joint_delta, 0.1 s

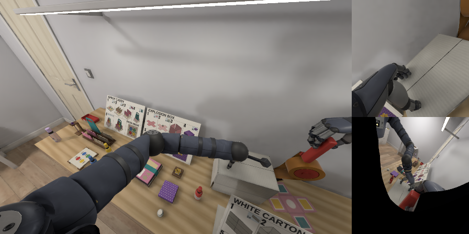R joints 82 57 -62 53 121 -109 -79, 526 -415 1218, -12 14 -98, 3 99 14, 16, tips 13 32 124, 17 63 126, 2 63 126, -12 54 122, -27 57 109. L joints 68 -4 -90 77 33 -75 75, 536 -161 1007, 0 0 -100, -98 21 0, 75, tips 15 -2 124, 21 -93 125, 4 -90 124, -12 -95 121, -28 -95 107. Torso joints 845. Base. Camera 131 22 1568, 75 21 -63, 27 -96 0

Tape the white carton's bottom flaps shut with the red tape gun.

R474489525462554494485485t503532485i503475489m501488494r500500500 L494501494493494507502503t500502500i500500500m500497501r500500500l500499500 B500500500
